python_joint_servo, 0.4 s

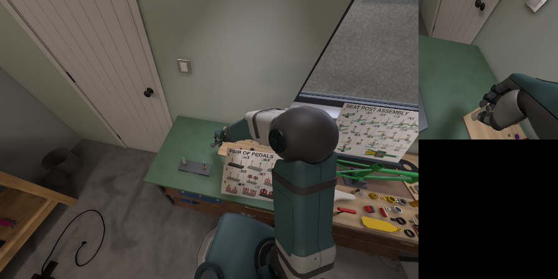R joints -39 29 115 0 -1, 470 358 196, -2 -2 -100, 77 64 -3, 7, tips 15 37 124, 24 58 125, 6 60 125. Torso joints 713. Base. Head 25 52. Camera 8 205 858, 56 26 -79, 42 -91 0
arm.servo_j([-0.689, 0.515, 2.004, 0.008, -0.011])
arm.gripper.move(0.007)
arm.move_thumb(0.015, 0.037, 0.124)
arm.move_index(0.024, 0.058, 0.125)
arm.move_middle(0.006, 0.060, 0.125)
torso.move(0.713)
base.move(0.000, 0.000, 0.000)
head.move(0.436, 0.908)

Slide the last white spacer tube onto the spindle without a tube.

arm.servo_j([-0.844, 0.453, 2.163, -0.133, 0.000])
arm.gripper.move(0.000)
arm.move_thumb(0.016, 0.049, 0.120)
arm.move_index(0.023, 0.052, 0.122)
arm.move_middle(0.005, 0.055, 0.122)
